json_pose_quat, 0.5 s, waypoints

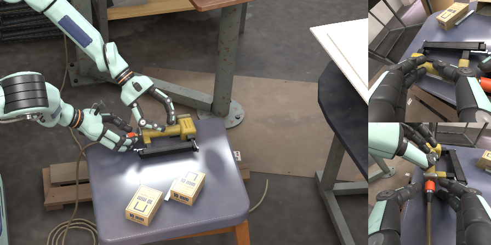R 713 -113 510, 84 -3 -54, -3 -100 0, 38, tips 0 -31 177, 15 30 178, -15 30 178. L 832 -113 538, 52 -64 -57, -85 -38 -35, 13, tips 0 18 177, 15 -16 178, -15 -18 178. Camera 449 -1474 1852, 23 70 -68, 96 -28 4
{"right": {"position": [0.713, -0.113, 0.510], "rotation": [0.008, 0.878, -0.013, 0.479], "gripper": 0.038, "thumb": [0.000, -0.031, 0.177], "index": [0.015, 0.030, 0.178], "middle": [-0.015, 0.030, 0.178]}, "left": {"position": [0.832, -0.113, 0.538], "rotation": [0.102, 0.696, -0.548, 0.453], "gripper": 0.013, "thumb": [0.000, 0.018, 0.177], "index": [0.015, -0.016, 0.178], "middle": [-0.015, -0.018, 0.178]}}

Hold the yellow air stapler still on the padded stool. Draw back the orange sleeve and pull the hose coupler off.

{"right": {"position": [0.714, -0.113, 0.509], "rotation": [0.007, 0.878, -0.014, 0.478], "gripper": 0.021, "thumb": [0.000, -0.021, 0.177], "index": [0.015, 0.020, 0.178], "middle": [-0.015, 0.021, 0.178]}, "left": {"position": [0.830, -0.116, 0.521], "rotation": [0.110, 0.698, -0.549, 0.447], "gripper": 0.011, "index": [0.015, -0.016, 0.179], "middle": [-0.015, -0.014, 0.179]}}
